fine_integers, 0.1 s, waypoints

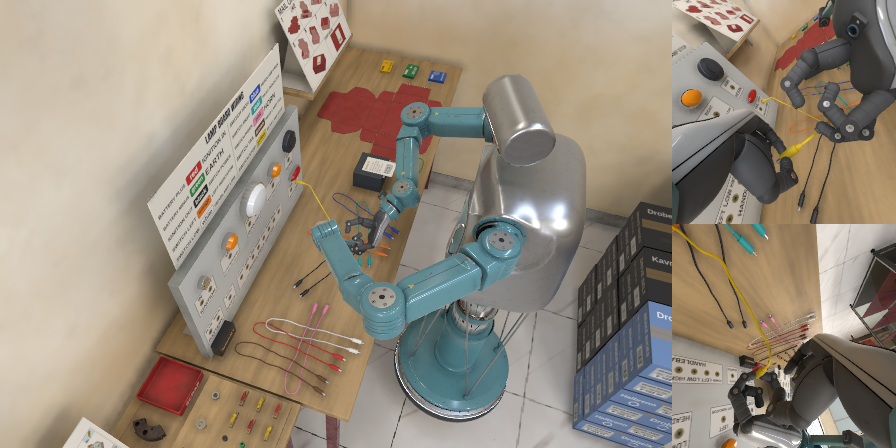R 442 149 221, 86 50 0, -35 61 -71, 13, tips 17 27 106, 17 66 107, 6 44 74. L 492 173 180, 0 0 -100, -50 86 0, 0, tips 18 -36 106, 19 -56 107, 7 -45 63. Base. Camera 188 981 1329, 20 -61 -77, -95 -32 0
44202,14866,22117,-9588,12457,-2041,1287,1699,2711,10637,1745,6640,10735,627,4356,7420,49207,17254,17961,-8184,30320,12,0,1758,-3565,10557,1869,-5590,10705,669,-4519,6290,0,0,0

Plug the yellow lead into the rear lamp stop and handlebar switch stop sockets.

46823,16381,19725,-9557,12537,-2097,1363,1691,2719,10636,1742,6711,10727,626,4369,7360,49200,17247,17964,-8182,30322,11,0,1888,-4772,9959,2199,-4193,9714,671,-4430,6282,-36,-36,-2
